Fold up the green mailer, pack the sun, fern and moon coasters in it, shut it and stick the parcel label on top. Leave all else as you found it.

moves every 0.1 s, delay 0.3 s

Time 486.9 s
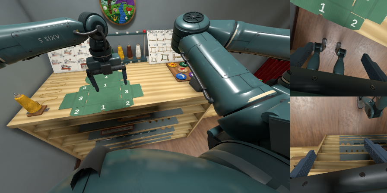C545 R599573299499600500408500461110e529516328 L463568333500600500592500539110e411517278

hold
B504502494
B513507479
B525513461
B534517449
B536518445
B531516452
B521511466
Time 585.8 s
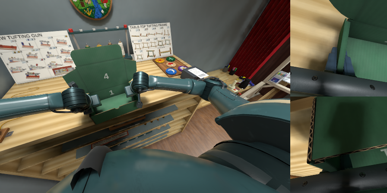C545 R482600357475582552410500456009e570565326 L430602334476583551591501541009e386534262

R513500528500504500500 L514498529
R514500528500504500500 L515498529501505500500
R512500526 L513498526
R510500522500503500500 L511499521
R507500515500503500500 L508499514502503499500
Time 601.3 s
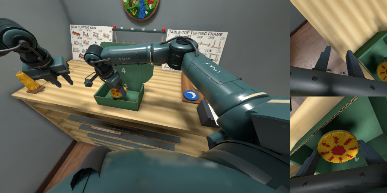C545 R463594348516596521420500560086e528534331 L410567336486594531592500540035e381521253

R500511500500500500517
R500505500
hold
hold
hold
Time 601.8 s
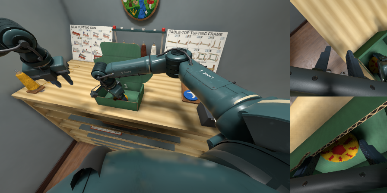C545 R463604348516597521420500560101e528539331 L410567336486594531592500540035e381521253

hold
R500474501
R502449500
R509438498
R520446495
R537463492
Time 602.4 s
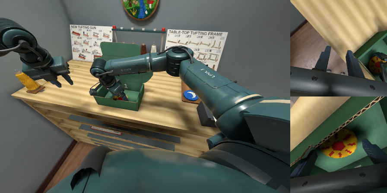C545 R463593348515597521420500560103e529534331 L410567336486594531592500540035e381521253

R552482488
R560494486
R562499486
R562501486499501499500
R563501488500503499500
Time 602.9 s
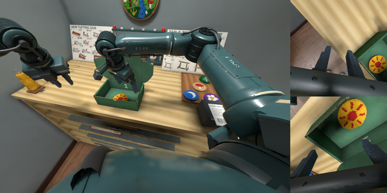C545 R484576343515597521420499560103e550525333 L410567336486594531592500540035e381521253

R563501494500505498500e559502484
R564501500500506498500e559502478
R563501506500506498500e556506474
R563501511501506498500e552508470
R562500514501506498500e548508467
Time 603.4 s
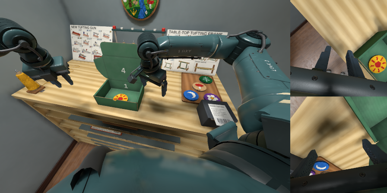C545 R517577338517596521423500564103e582526326 L410567336486594532592500540035e381521253

R562500516501506498500
R560501521501506498500
R557501527501506498500
R552502534501506498500
R549502539502506499500
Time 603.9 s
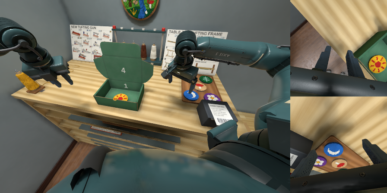C545 R549577346522595520431501572103e607531309 L410567336486594532592500540035e381521253

R547503542502506499500
R547502543502506498500
R546502543501506498500
R545502543502506498500
R545503544502505498500e490496512
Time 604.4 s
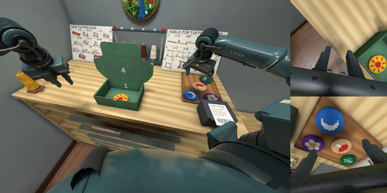C545 R576578366526595519439501579103e613534302 L410567336486594532592500540035e381521253

R546504544502505498500e488496515
R545507542502506499500e485496517
R543513537502506499500
R534520526502504498500
R522524514502503498500
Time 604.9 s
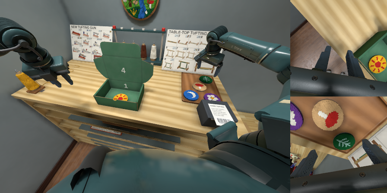C545 R600580388531594517448501585103e608533308 L410567336486594532592500540035e381521253

R510516506
R502506503
hold
hold
R499514501
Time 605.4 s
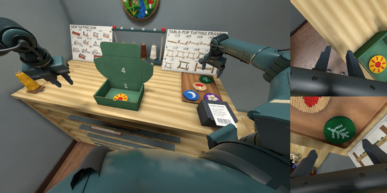C545 R611588396533593518452500588103e604535312 L410567336486594532592500540035e381521253

R498528502
R499536502
R499533502
R499521500
hold
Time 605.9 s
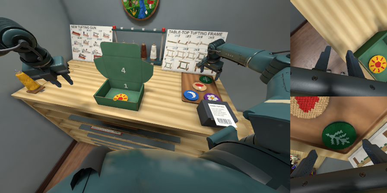C545 R611597396533593518452500588103e603537313 L410567336486594531592500540035e381521253

hold
R500499500500500500476
hold
hold
R500500500
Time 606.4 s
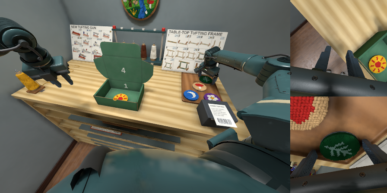C545 R610603396533593518452500588101e602539313 L410567336486594532592500540035e381521253

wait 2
R500499500
R500491500500500500490
R500480500
R500469500
R500464500
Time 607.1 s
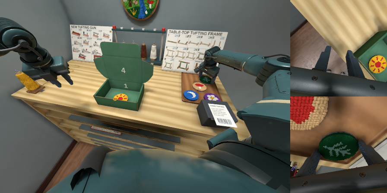C545 R610602396533593518452500588086e602538313 L410567336486594531592500540035e381521253

R500476500
R500491500
hold
hold
R492480491500499500500
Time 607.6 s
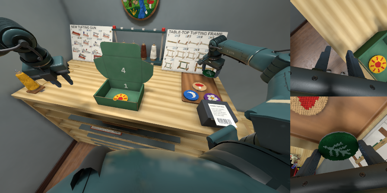C545 R611589396533593518452500588086e603535312 L410567336486594532592500540035e381521253

R482462480500497500500
R469467468500494500500
R458486462499492500500
R453497459499490500500
R451499459499489500500
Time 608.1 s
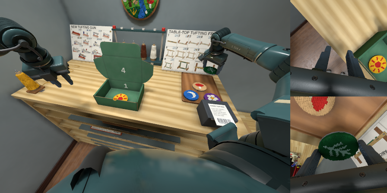C545 R603578389532592520448499585086e609533307 L410567336486594532592500540035e381521253

R451499458499490501500
R450500458499490501500
R450500458499490500500
R450500459499489500500e496496503
R449500460498489500500e493494510
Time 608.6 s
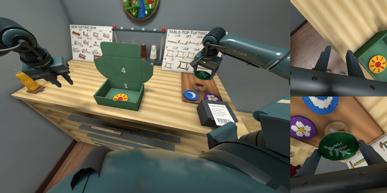C545 R578577367528592526433499574086e614535299 L410567336486594531592500540035e381521253

R448499461499490500500e488492516
R445500466499490500500
R441501473499489501500
R438501479499489501500
R437501483499490500500
